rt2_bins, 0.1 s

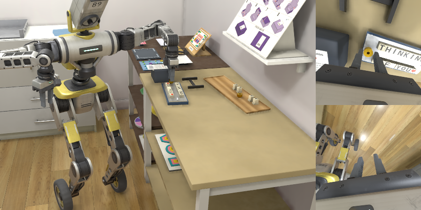R 270 -282 103, -12 -6 -99, 47 -88 0, 30. L 210 410 55, 0 0 -100, 93 -36 0, 30. Base. Camera 1723 -636 792, -76 48 -44, 53 85 1

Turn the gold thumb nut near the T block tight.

0 128 128 128 128 128 128 186 128 128 128 128 127 168 184 128 128 128
